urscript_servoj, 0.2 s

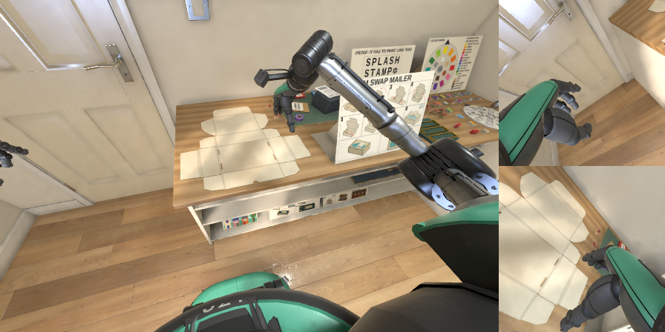R joints 58 48 -40 107 45 -97 33, 535 -247 991, -13 -16 -98, 99 1 -13, 96, tips 15 -12 123, 21 106 124, 4 106 125, -13 107 122, -28 104 102. L joints 9 53 25 117 57 -92 8, 447 428 1016, 0 0 -100, -100 0 0, 51, tips 14 -32 124, 24 -113 121, 4 -83 125, -16 -83 125, -32 -84 111. Torso joints 261. Base. Head -14 45. Camera 124 -20 1309, 61 -17 -78, -24 -97 3
servoj([1.0206, 0.8291, -0.7021, 1.8703, 0.7825, -1.6897, 0.5782]) # right
rq_move(0) # right
set_thumb([0.015, -0.012, 0.123]) # right
set_index([0.021, 0.106, 0.124]) # right
set_middle([0.004, 0.106, 0.125]) # right
set_ring([-0.013, 0.107, 0.122]) # right
set_little([-0.028, 0.104, 0.102]) # right
servoj([0.1611, 0.9329, 0.4428, 2.0425, 1.0015, -1.6018, 0.1385]) # left
rq_move(119) # left
set_thumb([0.014, -0.032, 0.124]) # left
set_index([0.024, -0.113, 0.121]) # left
set_middle([0.004, -0.083, 0.125]) # left
set_ring([-0.016, -0.083, 0.125]) # left
set_little([-0.032, -0.084, 0.111]) # left
set_torso([0.261])
set_base([0.000, 0.000, 0.0000])
set_head([-0.2470, 0.7844])

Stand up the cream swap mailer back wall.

rq_move(199) # left
set_thumb([0.020, -0.061, 0.111]) # left
set_index([0.024, -0.118, 0.118]) # left
set_middle([0.005, -0.071, 0.122]) # left
set_ring([-0.014, -0.070, 0.124]) # left
set_little([-0.032, -0.072, 0.113]) # left
set_head([-0.2480, 0.7841])
